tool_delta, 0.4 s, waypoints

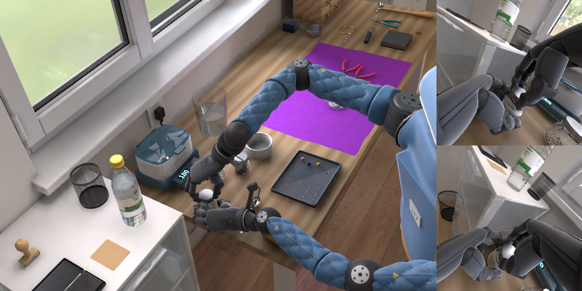R -133 1025 937, 0 100 0, -99 0 -11, 32, tips 20 23 123, 26 71 124, 6 73 124, -14 43 56. L -132 1070 935, -35 44 82, 92 0 39, 43, tips 17 -16 124, 26 -75 124, 6 -76 124, -14 -43 56. Camera 1847, -6 66 74, 100 10 0

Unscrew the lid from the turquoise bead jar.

R498500504499500490485t498551473i498472489m500473488r500499500 L501501500498501501486t505444473i497530490m500529489r500500500
